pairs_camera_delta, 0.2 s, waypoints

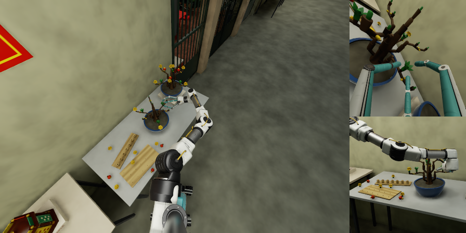R -100 -133 1257, -93 11 34, -3 -97 24, 46, tips 0 -29 199, 26 15 199, -25 15 199. Base. Head -83 58. Camera 1256, 0 -53 -85

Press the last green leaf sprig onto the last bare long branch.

position x=+2 y=-7 z=-11 rotation rx=-8.0 ry=+12.0 rz=-3.3 grip=+1 thumb thumb_x=+0 thumb_y=+0 thumb_z=+0 index index_x=+0 index_y=+0 index_z=+0 middle middle_x=+0 middle_y=+0 middle_z=+0 | base forward=+0 left=+0 turn_left=+0.0 | head pan=+0.1 tilt=+0.0
